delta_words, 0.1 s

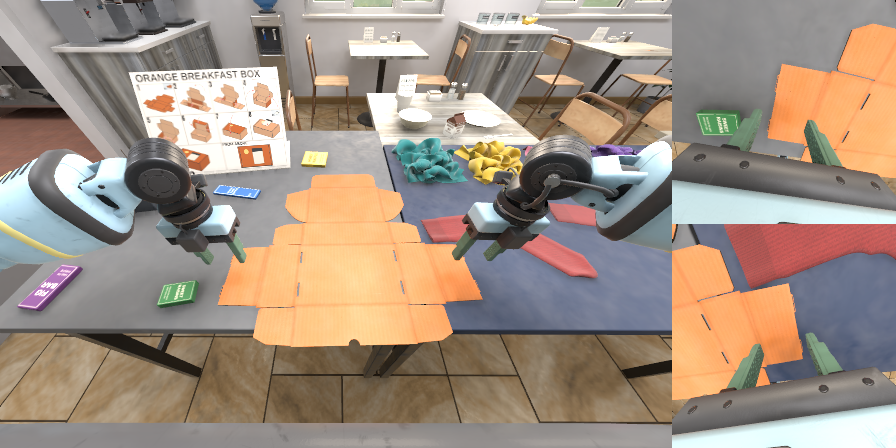R 285 386 266, -8 100 0, 100 8 3, 60. L -229 389 260, 7 100 -1, 100 -7 1, 60. Base. Head 0 48. Camera 455, 0 74 67, 100 0 0

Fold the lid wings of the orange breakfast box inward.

R right 1 down 33 near 2 tipaway 0 L right 4 down 34 near 2 tipaway 0 E501500
